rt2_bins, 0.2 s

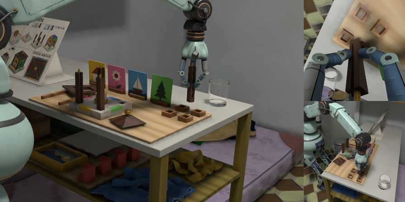R 600 -240 904, 0 -1 -100, -8 100 -1, 17, tips 0 -14 146, 15 8 146, -16 10 146. Base. Camera -636 -1018 1298, 76 58 -30, 62 -78 4

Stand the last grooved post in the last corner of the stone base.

0 123 134 129 128 127 98 250 128 128 128 128 128 128 128 128 128 128 128 128
